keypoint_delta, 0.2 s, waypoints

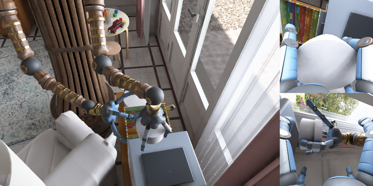R -23 925 622, 89 -24 -39, -40 -80 -44, 195, tips 0 -129 166, 129 0 166, 0 129 166, -129 0 166. L 78 996 588, 0 100 0, 93 0 -38, 135, tips 0 79 179, 129 0 171, 0 -75 179, -115 0 177. Camera 1492, 1 76 65, 100 -2 0

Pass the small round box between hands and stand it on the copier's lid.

R507499499500501513507505499i501500500m500500500r499500500 L500500500486500506513500494t500487499i500500499m501521498r500500500
